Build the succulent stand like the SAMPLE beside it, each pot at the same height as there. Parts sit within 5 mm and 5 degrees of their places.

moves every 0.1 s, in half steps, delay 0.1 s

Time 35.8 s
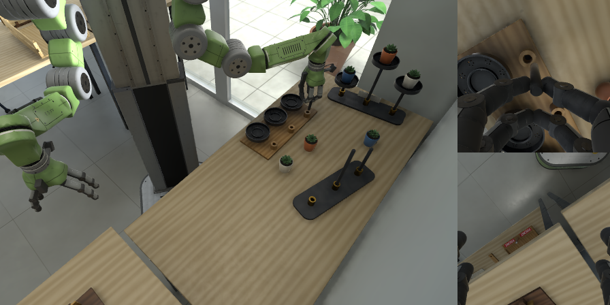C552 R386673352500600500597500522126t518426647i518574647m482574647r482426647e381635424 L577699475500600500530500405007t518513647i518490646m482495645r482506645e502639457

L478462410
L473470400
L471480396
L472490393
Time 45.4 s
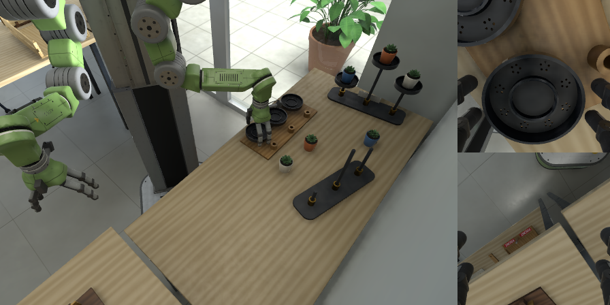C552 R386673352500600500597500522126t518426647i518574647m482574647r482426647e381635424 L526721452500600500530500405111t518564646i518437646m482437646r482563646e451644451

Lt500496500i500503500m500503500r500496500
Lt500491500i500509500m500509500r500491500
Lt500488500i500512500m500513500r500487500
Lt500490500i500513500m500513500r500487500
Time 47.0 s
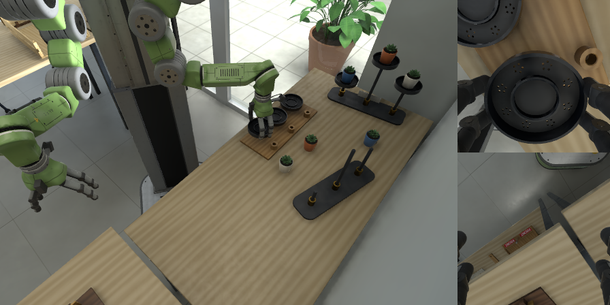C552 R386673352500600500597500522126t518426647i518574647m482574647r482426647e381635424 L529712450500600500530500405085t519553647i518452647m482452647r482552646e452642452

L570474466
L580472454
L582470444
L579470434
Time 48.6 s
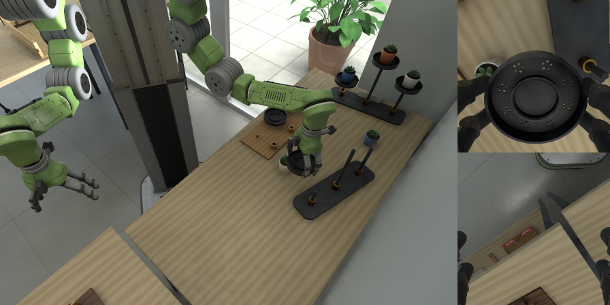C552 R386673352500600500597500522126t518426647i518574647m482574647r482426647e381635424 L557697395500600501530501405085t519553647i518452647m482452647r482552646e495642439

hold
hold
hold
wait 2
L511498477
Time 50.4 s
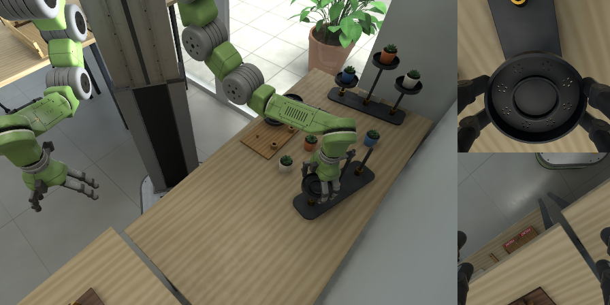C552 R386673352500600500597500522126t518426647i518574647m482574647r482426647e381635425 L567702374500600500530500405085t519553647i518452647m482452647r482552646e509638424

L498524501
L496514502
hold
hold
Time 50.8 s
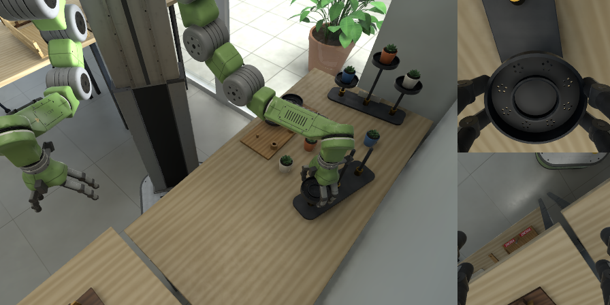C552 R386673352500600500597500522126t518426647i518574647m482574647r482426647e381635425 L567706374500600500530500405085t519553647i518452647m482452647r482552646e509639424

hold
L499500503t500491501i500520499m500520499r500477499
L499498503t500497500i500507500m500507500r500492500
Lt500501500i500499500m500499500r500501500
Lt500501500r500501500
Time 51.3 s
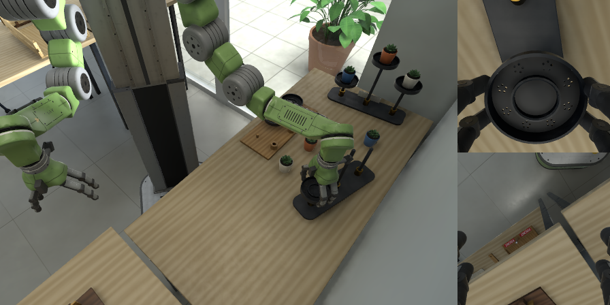C552 R386673352500600500597500522126t518426647i518574647m482574647r482426647e381635424 L567706374500600500530500405086t519554647i518451647m482451647r482553646e509639424

Lt500501500i500498500m500498500r500501500
Lt500502500i500498500m500498500r500502500
Lt500505499i500493500m500493500r500505500
L498496501t500509499i500488500m500488500r500510500
L498482501i500489500m500489500r500508501
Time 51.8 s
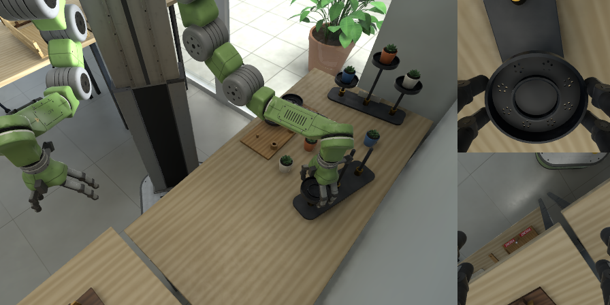C552 R386673352500600500597500522126t518426647i518574647m482574647r482426647e381635425 L567706374500600500530500405093t519557647i518448647m482447647r482557646e509639424

L499466503t500504500r500504500
L496462511
L494468523r500499500
L488476544t500499500
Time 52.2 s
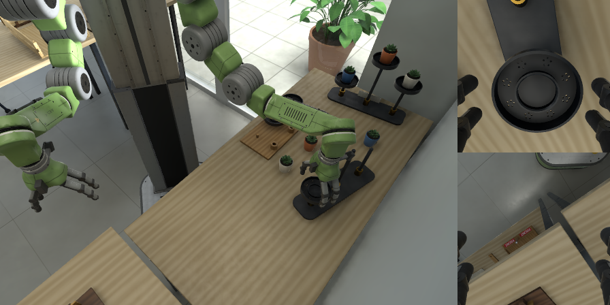C552 R386673352500600500597500522126t518426647i518574647m482574647r482426647e381635425 L567701375500600500530500405111t519564647i518437647m482437647r482564646e508639425

L484480563
L481484583
L479490597
L476496605
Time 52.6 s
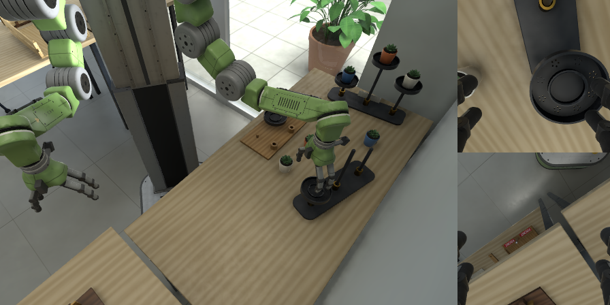C552 R386673352500600500597500522126t518426647i518574647m482574647r482426647e381635425 L565697387500600500530500405110t519563647i518437647m482437647r482564647e502641433

L478504609
L480512610
L480518608
L481524607
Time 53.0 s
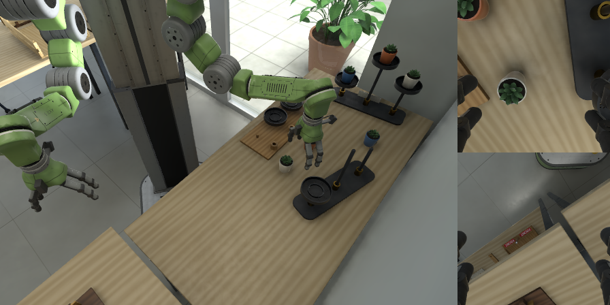C552 R386673352500600500597500522126t518426647i518574647m482574647r482426647e381635424 L560697409500600499530499405110t519563647i518437647m482437647r482563647e492643444

L484528608
L483532606
L481534607
L479532606
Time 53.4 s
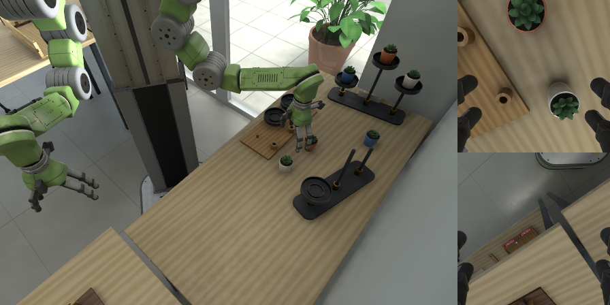C552 R386673352500600500597500522126t518426647i518574647m482574647r482426647e381635424 L557703431500600499530499405110t519563647i518437647m482437647r482563647e482645450

L479528606
L476522605
L473518604
L473512596
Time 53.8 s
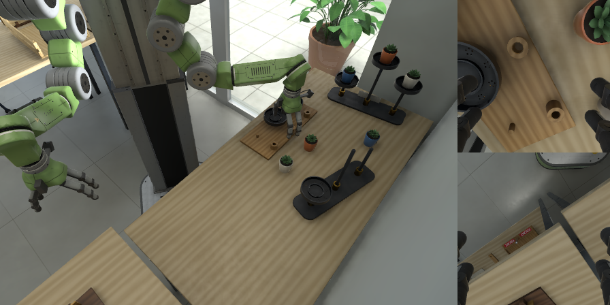C552 R386673352500600500597500522126t518426647i518574647m482574647r482426647e381635424 L552709453500600499530499405110t519563647i518437647m482437647r482563647e476645451

L476506583
L481504565
L485502547
L493500526
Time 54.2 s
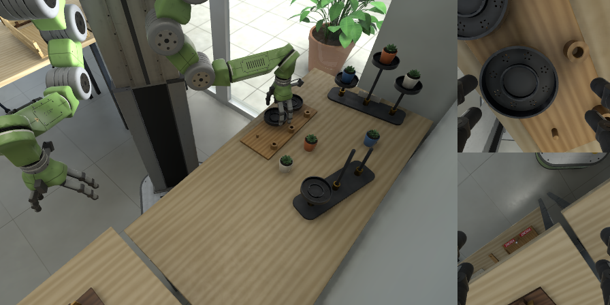C552 R386673352500600500597500522126t518426647i518574647m482574647r482426647e381635424 L547711471500600499530499405110t519563647i518437647m482437647r482563647e473645450

L498500510
hold
hold
hold
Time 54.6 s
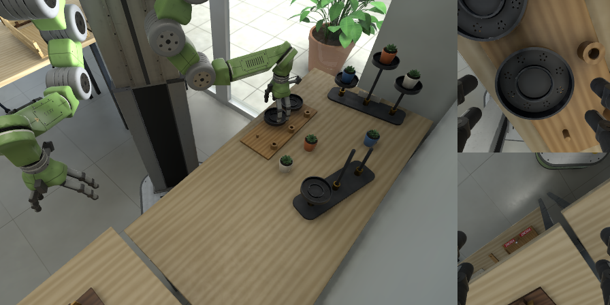C552 R386673352500600500597500522126t518426647i518574647m482574647r482426647e381635424 L547711474500600500530500405110t519563647i518437647m482437647r482563647e473645450

hold
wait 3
L500522500
L500542500
L499548498
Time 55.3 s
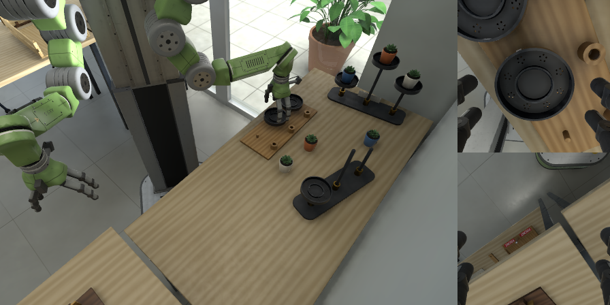C552 R386673352500600500597500522126t518426647i518574647m482574647r482426647e381635424 L547712474500600500530500405110t519563647i518437647m482437647r482563647e474646450

L500540500
L500524500
L498508501
hold
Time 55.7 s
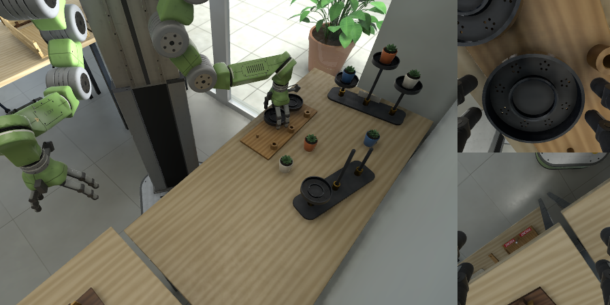C552 R386673352500600500597500522126t518426647i518574647m482574647r482426647e381635424 L547721474500600500530500405110t519563647i518437647m482437647r482563647e474647451

hold
hold
Lt500497500i500502500m500502500r500497500
Lt500492500i500508500m500508500r500491500
Lt500489500i500511500m500511500r500488500
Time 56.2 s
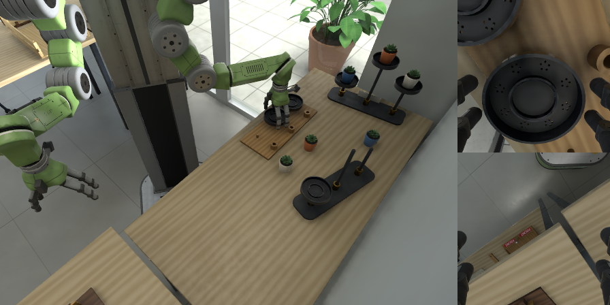C552 R386673352500600500597500522126t518426647i518574647m482574647r482426647e381635424 L547721474500600500530500405108t519561647i518438647m482438647r482562647e474647451

Lt500491500i500511500m500511500r500488500
Lt500494500i500511500m500511500r500488500
Lt500496500i500504500m500505500r500499500
Lt500504500i500505500m500505500r500494500
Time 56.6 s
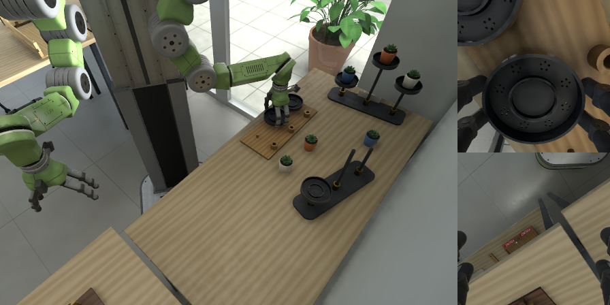C552 R386673352500600500597500522126t518426647i518574647m482574647r482426647e381635424 L547721474500600500530500405087t519552647i518448647m482448647r482552646e474647451

Lt500496501i500515500m500516500r500483500
Lt500488501i500525499m500526499r500472498
Lt500485501i500527498m500527498r500470498
L500498500r500469497
L500484500
L500468500
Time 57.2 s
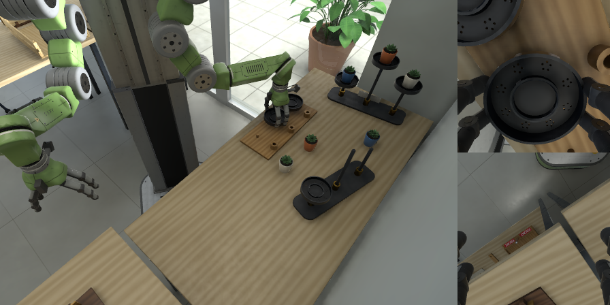C552 R386673352500600500597500522126t518426647i518574647m482574647r482426647e381635424 L547721474500600500530500405085t519552648i518451647m482451647r482552646e474647451

L502462499
L505464496
L516468488
L529468477
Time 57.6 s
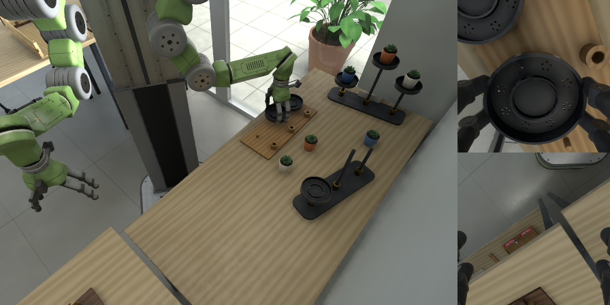C552 R386673352500600500597500522126t518426647i518574647m482574647r482426647e381635424 L547714473500600500530500405085t519552648i518451647m482451647r482552646e474646450

L546466466
L557462457
L566458448
L570456443
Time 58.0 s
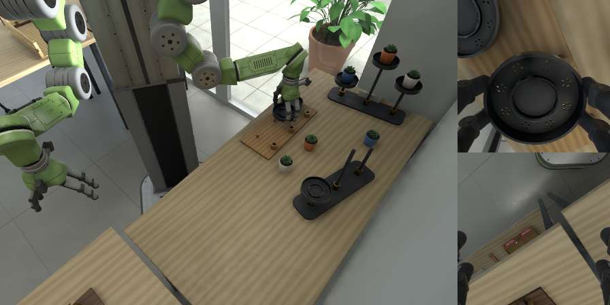C552 R386673352500600500597500522126t518426647i518574647m482574647r482426647e381635424 L556707466500600500530500405085t519552648i518451647m482451647r482552646e480645452

L574454441
L576454438
L576456438
L575456439
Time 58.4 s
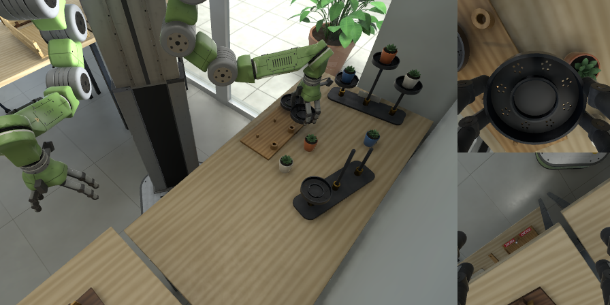C552 R386673352500600500597500522126t518426647i518574647m482574647r482426647e381635424 L572698454500600501530501405085t519552648i518451647m482451647r482552646e495642452

L576456441
L576456441
L576458441
L571458441
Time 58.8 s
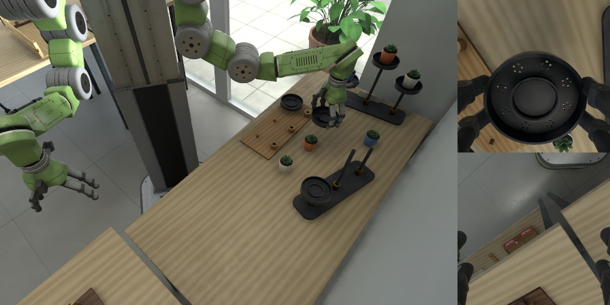C552 R386673352500600500597500522126t518426647i518574647m482574647r482426647e381635424 L588690441499600501530501405085t519552648i518451647m482451647r482552646e512636448

L565460446
L556464455
L544470467
L531476476
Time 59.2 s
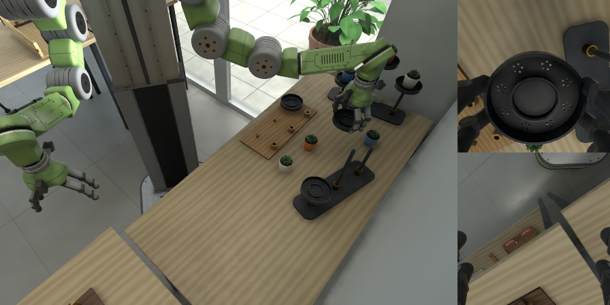C552 R386673352500600500597500522126t518426647i518574647m482574647r482426647e381635424 L602682429499600500530501405085t519552648i518451647m482451647r482552646e527628442

L514486488
hold
hold
hold
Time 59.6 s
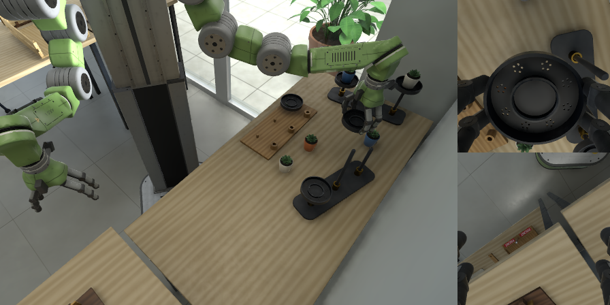C552 R386673352500600500597500522126t518426647i518574647m482574647r482426647e381635424 L607679425500600500530500405085t519552648i518451647m482451647r482552646e531625441

L498496501
L505496487
L517498463
L528498439
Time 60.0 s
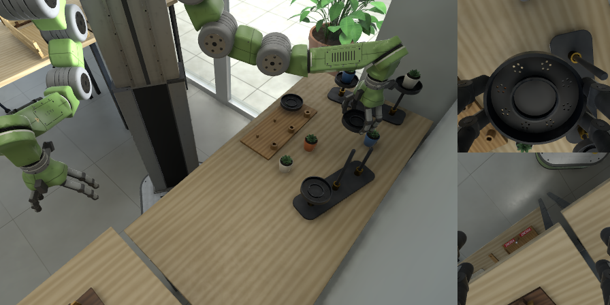C552 R386673352500600500597500522126t518426647i518574647m482574647r482426647e381635424 L607679424500600500530500405085t519552648i518451647m482451647r482552646e532624440

L535498425
L531500427
L525502441
L516504461
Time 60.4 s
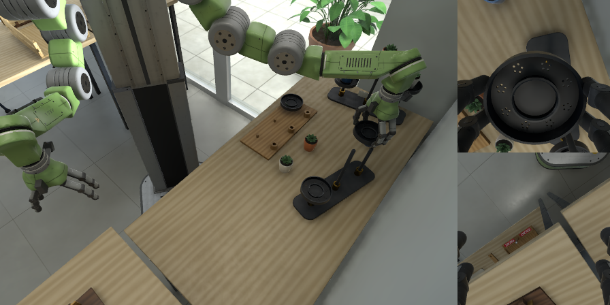C552 R386673352500600500597500522126t518426647i518574647m482574647r482426647e381635424 L614680410499600500530501405085t519552648i518451647m482451647r482552646e540618433

L509504478
L503506492
L499510498
L498518501
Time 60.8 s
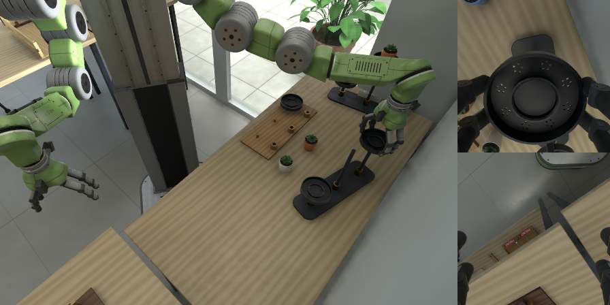C552 R386673352500600500597500522126t518426647i518574647m482574647r482426647e381635425 L617682404500600500530500405085t519552648i518451647m482451647r482552646e544614429

L498522501
L498522501
L496522502
L496518502
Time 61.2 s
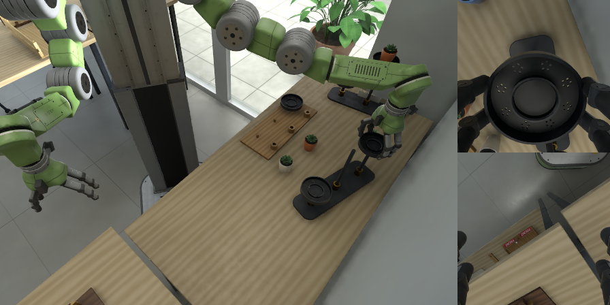C552 R386673352500600500597500522126t518426647i518574647m482574647r482426647e381635425 L617687404500600500530500405085t519552648i518451647m482451647r482552646e544615429

L496508502
hold
hold
hold
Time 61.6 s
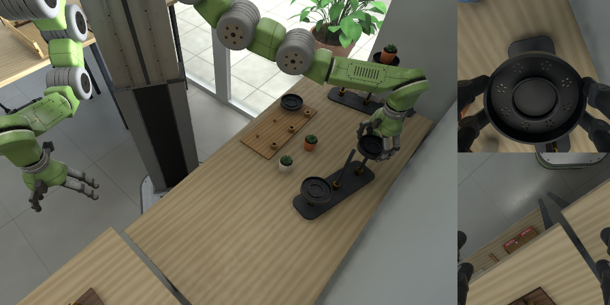C552 R386673352500600500597500522126t518426647i518574647m482574647r482426647e381635425 L617689404500600500530500405085t519552648i518451647m482451647r482552646e544615429

L496500502t500494500i500513500m500513500r500484500
L496498502t500500501i500500501m500500501r500500501
Lt500501500i500499500m500499500r500501500
Lt500501500i500499500m500499500r500501500
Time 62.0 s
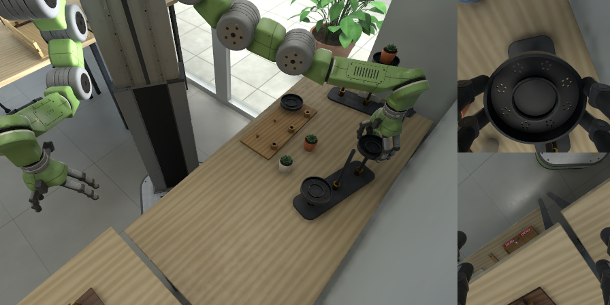C552 R386673352500600500597500522126t518426647i518574647m482574647r482426647e381635424 L617689404500600500530500405088t519553648i518450647m482449647r482553647e544615429

Lt500502500i500499500m500498500r500501500
Lt500503500i500498500m500498500r500502500
Lt500507500i500490500m500491500r500508500
L498494501t500508499i500488500m500489500r500510500
L496480502r500507500
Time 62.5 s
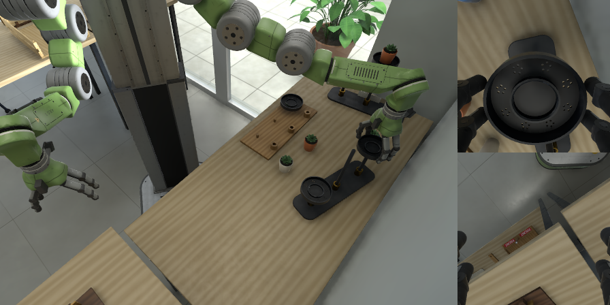C552 R386673352500600500597500522126t518426647i518574647m482574647r482426647e381635425 L617689404500600500530500405100t519559648i518443647m482443647r482559647e544615429

L496464502499502498500i500496499
L491456500501510493500
L484456495505518487500t499500500
L471468487505524482500
